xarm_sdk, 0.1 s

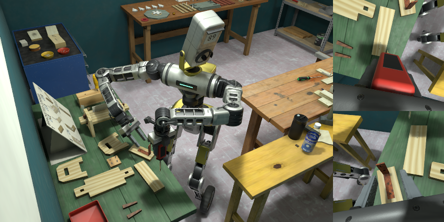R 372 -132 926, 7 71 -70, 99 -10 -1, 46. L 482 40 1047, -4 -8 -100, -88 48 0, 42. Base. Camera 1275 452 1988, -70 -34 -63, -45 90 1
right.set_servo_cartesian([372.3, -131.9, 925.9, -179.3, -45.5, 83.6])
right.set_gripper_position(359)
left.set_servo_cartesian([481.7, 40.1, 1046.7, 179.9, -5.0, -118.9])
left.set_gripper_position(323)
base.move(0.0, 0.0, 0.0)

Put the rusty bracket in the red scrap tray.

right.set_servo_cartesian([360.7, -118.7, 930.9, -179.8, -47.8, 86.3])
left.set_servo_cartesian([481.5, 40.1, 1047.9, 179.9, -5.0, -118.9])
left.set_gripper_position(246)
base.move(-0.1, 0.0, 0.0)
